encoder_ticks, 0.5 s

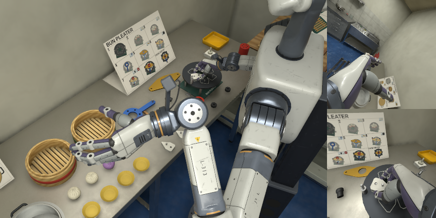R joints -37 32 15 109 18 -29 74, 385 -435 92, 47 37 -80, 62 -79 0, 24, tips 17 20 124, 16 73 126, 6 45 63, -10 43 55, -22 42 51. L joints -2 74 46 140 36 -96 135, 438 474 667, 98 -4 -22, -3 -100 4, 96, tips 15 12 123, 21 -106 124, 4 -106 125, -13 -107 122, -28 -104 102. Torso joints 888. Base. Camera 158 839 1220, 20 -64 -74, -94 -35 4
1627,2409,2221,3289,2247,1720,2888,24,17,20,124,16,73,126,6,45,63,-10,43,55,-22,42,51,2024,2890,2571,3641,2455,957,3582,96,15,12,123,21,-106,124,4,-106,125,-13,-107,122,-28,-104,102,888,0,0,2048

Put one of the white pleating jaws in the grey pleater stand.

1627,2409,2221,3289,2247,1719,2888,34,16,13,125,16,81,126,7,45,69,-10,41,61,-21,39,55,2024,2890,2572,3641,2455,957,3582,96,15,12,123,21,-106,124,4,-106,125,-13,-107,122,-28,-104,102,888,0,0,2048
